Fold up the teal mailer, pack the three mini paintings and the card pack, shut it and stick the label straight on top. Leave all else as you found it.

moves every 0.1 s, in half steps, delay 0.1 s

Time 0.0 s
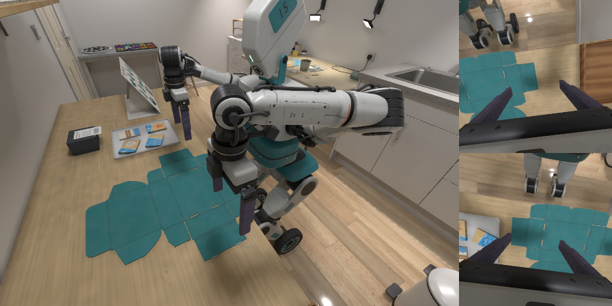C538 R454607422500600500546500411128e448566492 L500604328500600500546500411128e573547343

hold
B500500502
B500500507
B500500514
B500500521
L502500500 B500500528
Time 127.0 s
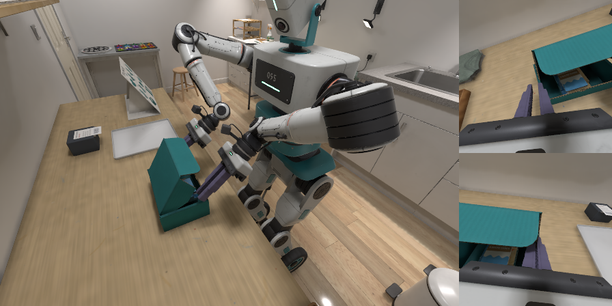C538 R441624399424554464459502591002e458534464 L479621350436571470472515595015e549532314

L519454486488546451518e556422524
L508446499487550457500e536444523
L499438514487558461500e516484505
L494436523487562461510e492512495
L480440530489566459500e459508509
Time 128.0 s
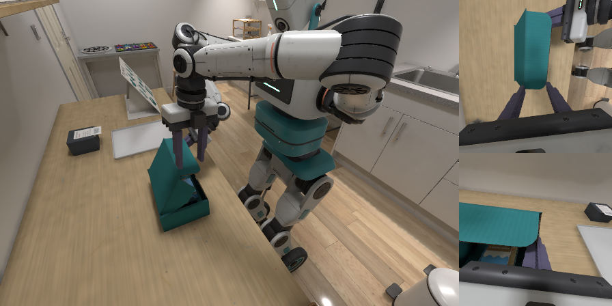C538 R441624399424554464459502591002e458534464 L469595362491600496582509557056e540518327

L472498520503518492500
L490500503
hold
hold
hold
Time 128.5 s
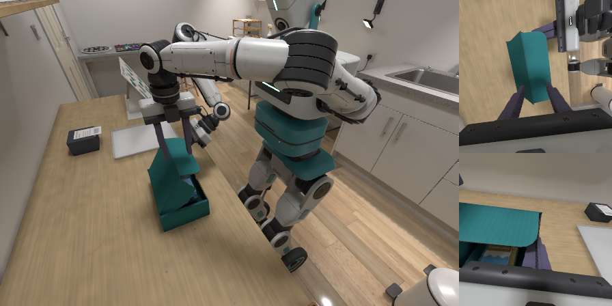C538 R441624399424554464459502591002e458534464 L462595368500600500590500543056e529523335

hold
hold
L500500498
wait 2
L500526498
R498502500500500500513 L500550496
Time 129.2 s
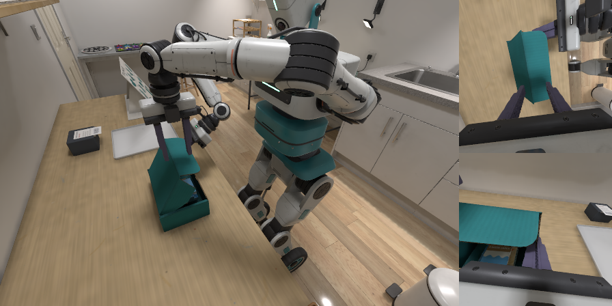C538 R441624399424554464459502591002e458534464 L462595367500600500590500544056e530523335

L500552496
L500538500
L500520500
R504500502 L500508500
R539496517
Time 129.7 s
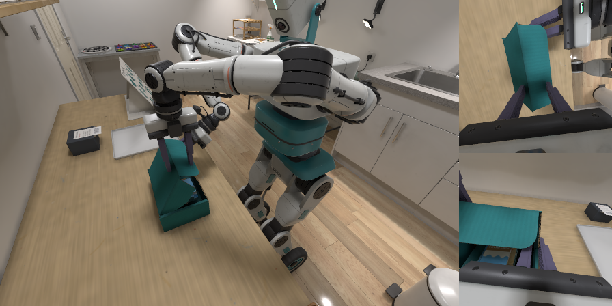C538 R441624399424554464459502591015e458534464 L462605367500600500590500544056e528527333

R569494533504498498500e507494485
R544486549527482488500 Le500494504
R505478560550466476500
R491474563558460471500
R493474559556458471503e558396594 L500502502500500500508
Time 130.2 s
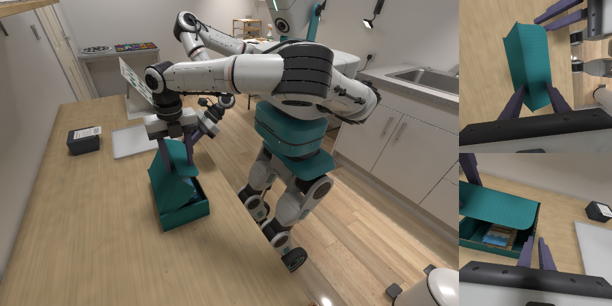C538 R450621409434568467447489584015e461523473 L462605367500600500590500544057e528526333

R486474547542464479500 L508518503
R477474538525472490507e527470566 L517542509500500500516
R473478536518474497500e508500570 L519558509498500504500
R471478536518474497504e502512570 L515562507495500510507
R471478536518476499500e501518566 L508550501488500523500
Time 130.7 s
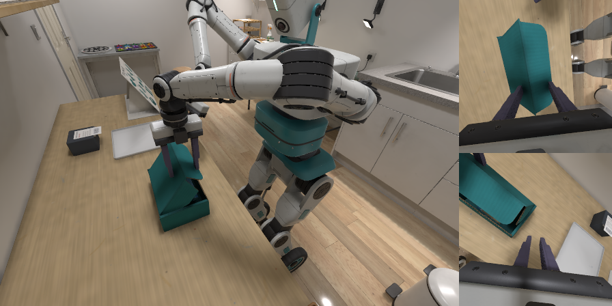C538 R445614422454586476421473556022e470508495 L465612368498600499590502544073e529528332

R473480536518476499504e501522560 L504536500483500533490
R473480536518474499500e500526556 L500526500481500540490
R471480534516474499500e498530552 L500522500481500540490
R480486526512482499500e499522534 L502524500483500535500
Re499508512 L504526502488500527509
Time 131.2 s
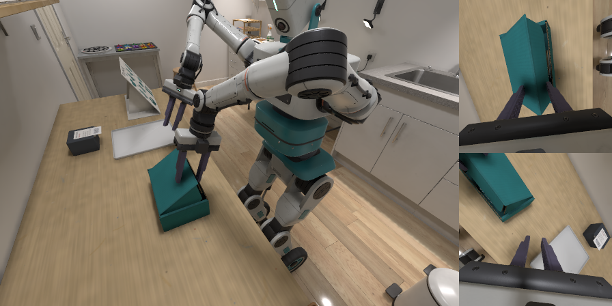C538 R438608432461590480410468531030e470515513 L466622368467593484584536541057e532521332

R498500500 L508520503502498498500
L510512503515498465519
L515510507521500456500
L517516511519502464500
L513520509512500477500
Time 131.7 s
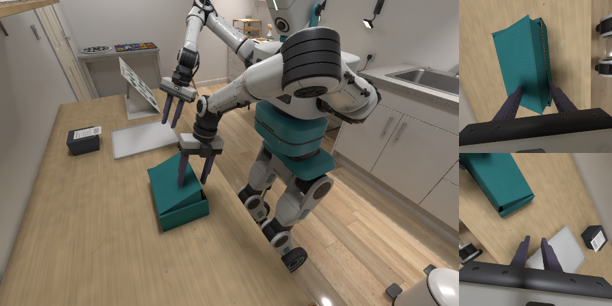C538 R436608433462591481409468528030e470516514 L469626370475596487586528542076e531523333

L511526507507500485500
L506528506
L502528502502500498500
L500526500
L500522500
